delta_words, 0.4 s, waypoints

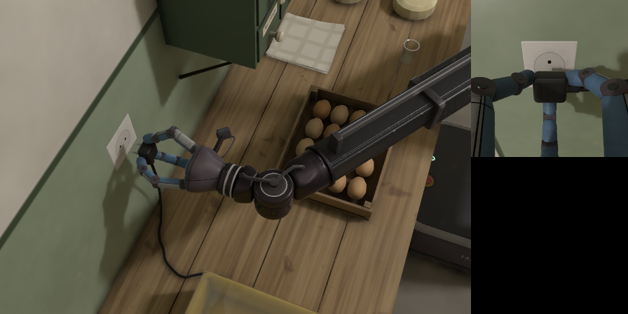R -198 838 536, -93 0 38, -19 87 -46, 35, tips 0 -27 145, 24 16 146, -18 11 145. Camera 1139, -4 85 53, 100 4 0

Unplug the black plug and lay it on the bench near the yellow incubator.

R right 69 down 15 near 26 tipnear 19 cw 13 tipleft 7 close 15t500534479i459474467m539477465
